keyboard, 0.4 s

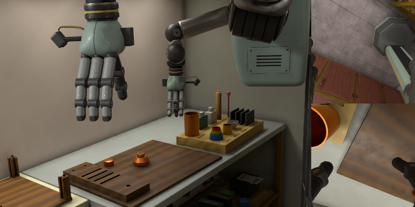R 69 425 1602, 0 100 -2, -14 -2 -99, 83, tips 0 -52 145, 23 98 133, 0 48 146, -23 96 135. L -93 167 717, 0 100 0, 24 0 97, 126, tips 0 76 145, 23 -74 147, 0 -74 147, -23 -74 147. Base. Camera 599, -1 24 97, 100 5 0

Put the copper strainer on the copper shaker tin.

R> a60 f27 s67 x1 thumb 0 2 0 index 0 2 -3 L> d1
